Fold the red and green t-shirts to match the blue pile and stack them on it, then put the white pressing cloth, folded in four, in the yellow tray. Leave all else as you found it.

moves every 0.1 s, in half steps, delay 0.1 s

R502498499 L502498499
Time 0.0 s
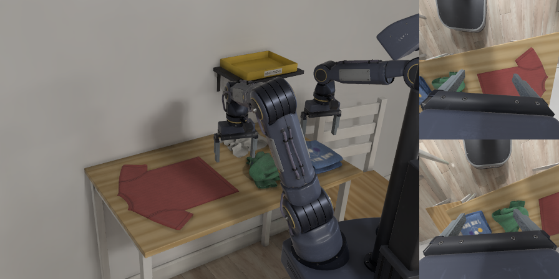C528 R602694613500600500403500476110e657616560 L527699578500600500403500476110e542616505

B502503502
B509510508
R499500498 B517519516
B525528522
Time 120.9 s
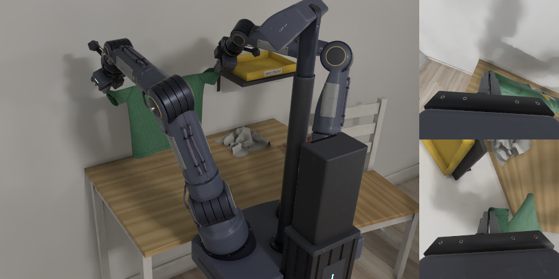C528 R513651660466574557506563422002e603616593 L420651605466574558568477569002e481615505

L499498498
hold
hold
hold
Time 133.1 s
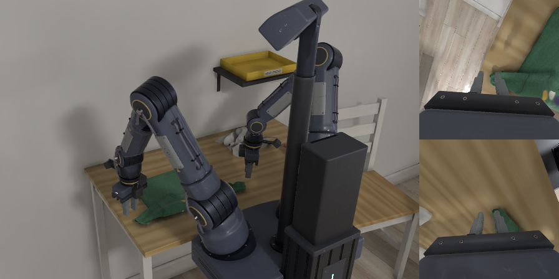C528 R542738620494599511498511401025e598622604 L441738561493599511560495580025e470619512

R482444513496488498500 L503442525499472496500
R480456514496490498500 L502456528498472494500
R479466515498488497500 L503468529498472494500
R473480517498484497500 L504478534498470497500
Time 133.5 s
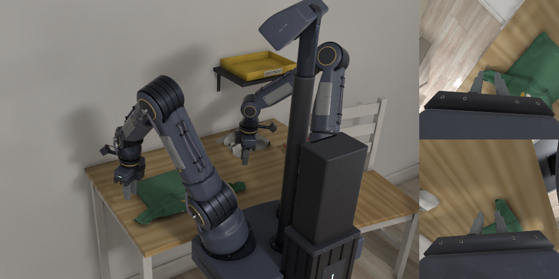C528 R538726623495600508506508401025e601620602 L442726566494599509541494591025e474617509

R470490516499482498500 L505488535498470497497
R463494516499482498500 L508492540498470497500
R456492518498482497497e472522537 L509494545498470497500
R449494521496482498500 L510494554499468498500
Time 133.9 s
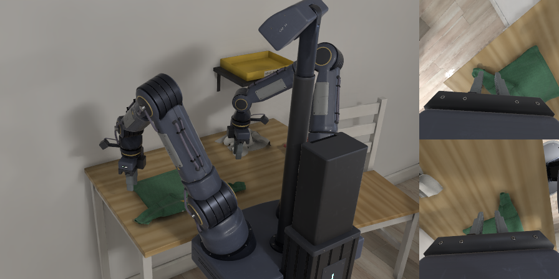C528 R533723626496600506518507402025e597622606 L442723573496600506522495597025e473618515

R444496524496482498500 L512494560499470498500
R435494523499480498500 L513494564498470497500
R431496523499480498500 L512496567498470497500
R426496527499480498500 L516496572498470497500
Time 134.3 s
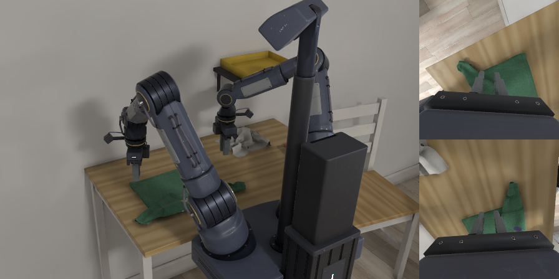C528 R519722632498600503533503406022e588628614 L444722587497600503496497600022e471620525

R421496530499480498500 L519496580498468497497
R417498531497482499497 L518498582499470498500
R417498528496482498500 L517498581499472498500
R451500517499490498497 L511498548499482498500
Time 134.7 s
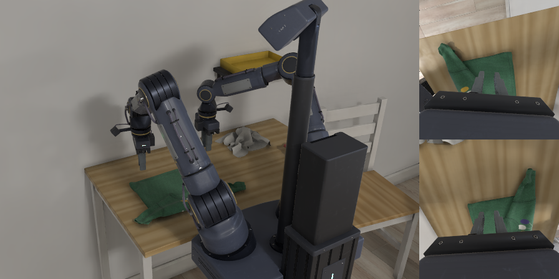C528 R502722638499600500547501412022e574637621 L448722604498600500473499596022e471624540

hold
hold
L501498497
hold
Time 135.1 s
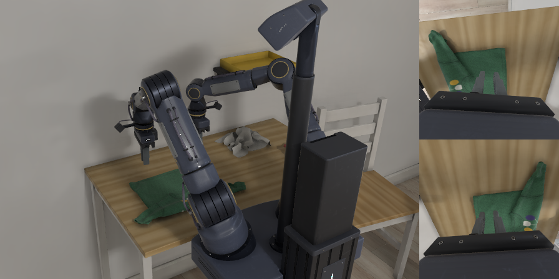C528 R495722640500600500551500414019e568641622 L449722610499600499465500594019e472626545

hold
R502498499
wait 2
R481528501 L499528516502494499500
R462556505500498500497 L494556531502488499497
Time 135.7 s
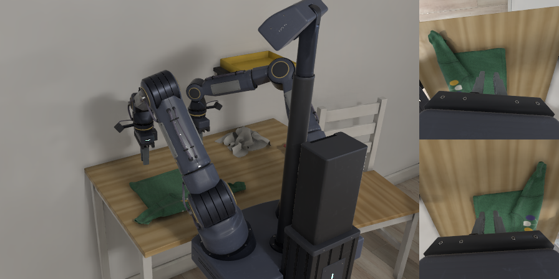C528 R495722640500600500551500414019e568641622 L449722610499600500465500594019e471626545

R454570507 L492570535500484500500
R461562507501500502500 L494562531500484500500
R473554504 L499554523503484501500e499532544
R480548502 L499550516503484501500
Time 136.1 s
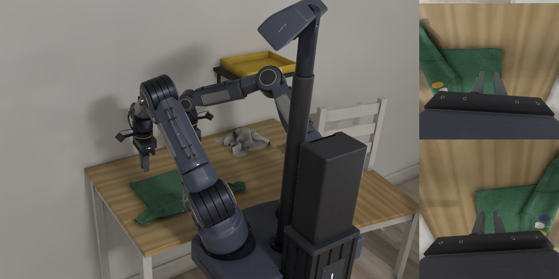C528 R487735642501600499551499414019e558650624 L447735617500600500456500590016e469633555

R486546500 L502546510500490500497
R490542500 L502542506
R494538499 L502538503
R497530499 L501530502
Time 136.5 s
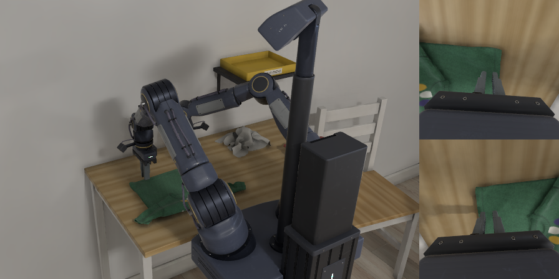C528 R483744642500600500551500414016e553656625 L447744620500600500449500586013e469638561

R499518498500500500497 L503518501
R502506499500500500497
hold
R502498499500500500497
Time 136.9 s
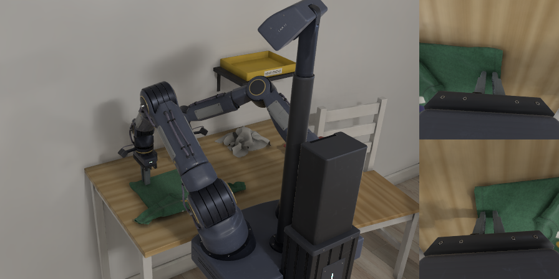C528 R482750642500600500551500414016e552659626 L447750620500600500449500586013e468641563

R502498499500500500508
R501498497
hold
hold
